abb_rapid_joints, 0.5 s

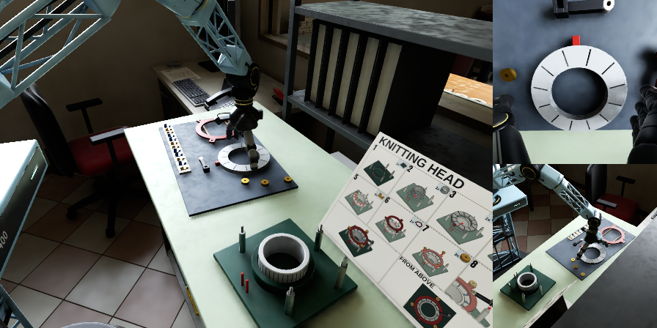R joints -20 54 15 84 -20 45 -47, 728 373 45, 0 -3 -100, 0 100 -3, 152, tips 0 -115 160, 30 114 163, 0 115 162, -30 115 163. Torso joints 580. Base. Camera 476 -516 632, 23 79 -57, 96 -28 0
MoveAbsJ [-20.3,54.3,14.8,84.3,-19.5,44.8,-46.5], vmax, fine, tool0;
g_MoveTo 152.3;
Set_thumb [0.0,-115.2,160.2];
Set_index [30.3,114.2,162.7];
Set_middle [0.0,115.0,162.3];
Set_ring [-30.3,114.6,162.5];
Set_torso [580.3];
Set_base [0.0,0.0,0.0];

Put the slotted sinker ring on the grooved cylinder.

MoveAbsJ [-20.1,56.0,14.2,84.8,-20.1,42.5,-46.5], vmax, fine, tool0;
Set_thumb [0.0,-117.2,158.8];
Set_index [30.3,113.8,162.9];
Set_middle [0.0,114.7,162.5];
Set_ring [-30.3,114.1,162.9];
Set_base [0.2,0.0,0.0];
